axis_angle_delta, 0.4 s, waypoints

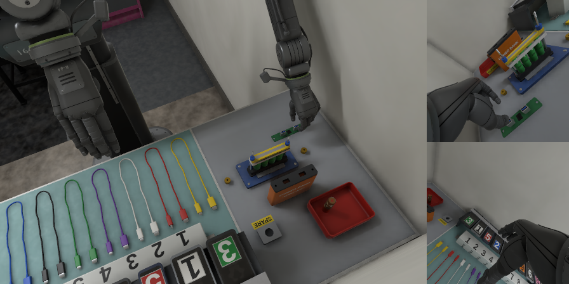R 468 75 379, 0 0 -100, 100 0 0, 81, tips 13 -10 103, 18 89 104, 3 90 105, -11 90 102, -24 88 86. L 430 515 57, 0 0 -100, -100 0 0, 14, tips 12 -21 105, 13 -59 105, 5 -36 62, -8 -34 55, -18 -33 50. Base. Camera 805 148 774, -50 16 -85, 39 92 -6

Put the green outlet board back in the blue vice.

right position: 0.0 0.0 0.0; rotation: 0.59 -0.77 -0.24 0.1
left position: -1.0 1.2 -1.5; rotation: 0.91 0.05 0.40 0.2; gripper: 0.5; thumb: 0.1 -0.4 -0.1; index: 0.0 0.5 -0.1; middle: 0.0 0.0 0.0; ring: 0.0 0.0 -0.1; little: 0.0 0.0 0.0
base: 0.0 0.0 0.0
